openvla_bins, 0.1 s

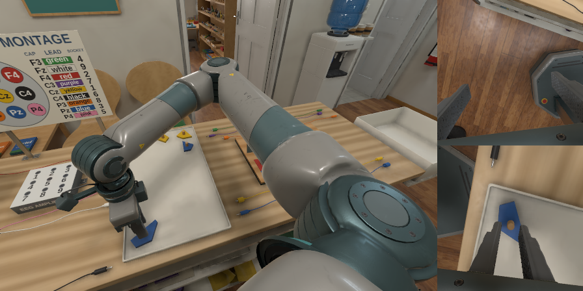R -206 218 504, 0 75 66, -42 -60 68, 28. L -529 334 111, 0 75 66, 71 -46 53, 128. Base. Head -45 41. Camera 554, 0 -75 -66

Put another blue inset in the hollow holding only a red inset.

128 131 132 128 128 128 56 128 128 128 128 128 128 255 128 128 128 128 128
